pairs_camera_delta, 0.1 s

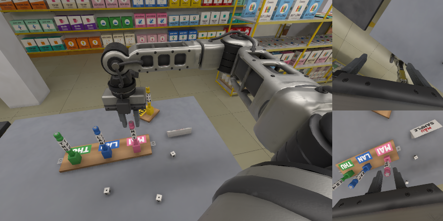R -114 40 460, 0 76 65, 100 -4 5, 30. L -506 256 151, 0 76 65, 77 -41 48, 110. Base. Camera 495, 0 -76 -65

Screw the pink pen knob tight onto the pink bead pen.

R: position x=+2 y=-5 z=-5 rotation rx=+0.0 ry=+0.0 rz=-0.2 | L: position x=+0 y=+0 z=+0
